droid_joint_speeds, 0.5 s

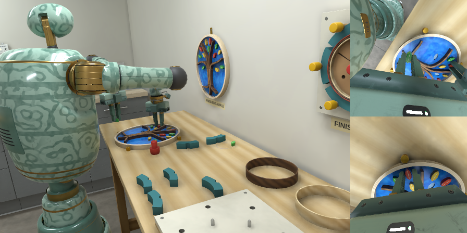R joints 90 27 -97 93 -126 96 22, 491 -106 23, 0 1 -100, 29 -96 -1, 21. L joints 101 2 -95 118 122 -101 53, 280 -48 109, 0 -1 -100, 100 -7 0, 15. Torso joints 327. Base. Camera -439 -1045 416, 72 64 -26, 65 -76 -8

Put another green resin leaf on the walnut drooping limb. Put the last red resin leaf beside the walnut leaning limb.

[0.11, 0.03, 0.03, 0.07, 0.06, 0.10, -0.01, 0.81, 0.00, 0.00, 0.00, -0.01, 0.00, 0.00, -0.01, 1.00, 0.000, 0.000, 0.000, 0.000]
